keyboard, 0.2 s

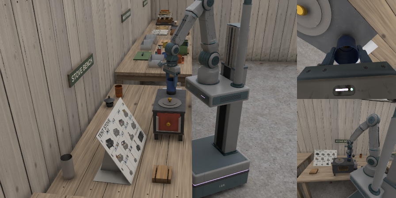R 133 689 1663, 0 100 1, -61 -1 79, 59. Base. Camera 1625, -1 43 90, 100 2 0

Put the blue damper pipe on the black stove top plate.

> z11
